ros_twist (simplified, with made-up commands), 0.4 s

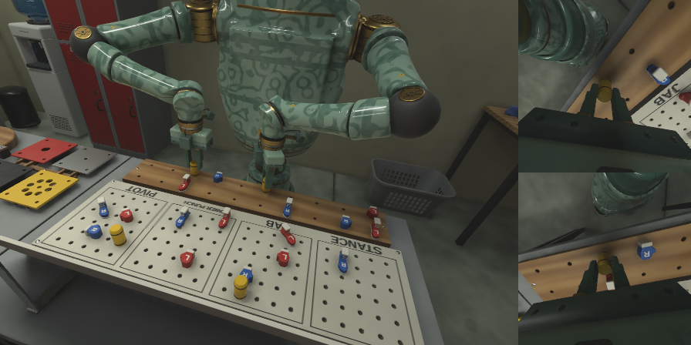R 261 -198 880, -1 1 -100, 0 100 1, 25. L 263 36 879, 0 0 -100, 91 42 0, 25. Base. Camera 853 128 1326, -80 -16 -58, -25 96 8

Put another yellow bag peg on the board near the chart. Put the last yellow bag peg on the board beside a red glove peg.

right_twist: {linear: {x: 0.000, y: 0.000, z: 0.004}, angular: {x: 0.00, y: 0.01, z: 0.00}}
right_gripper: {position: 0.000}
left_twist: {linear: {x: 0.000, y: 0.001, z: 0.004}, angular: {x: 0.00, y: 0.00, z: 0.00}}
left_gripper: {position: 0.000}
cmd_vel: {linear: {x: 0.000, y: 0.000}, angular: {z: 0.000}}
